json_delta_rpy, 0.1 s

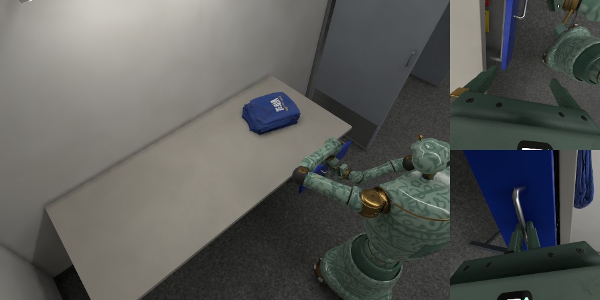R 563 52 715, 83 38 -41, 37 18 91, 10. L 452 205 909, -1 0 -100, -91 -41 1, 110. Base. Camera -384 996 2342, 62 -15 -77, -26 -96 -3

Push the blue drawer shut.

{"right": {"position": {"x": 11.4, "y": 4.6, "z": -1.0}, "grip": 0.00}}
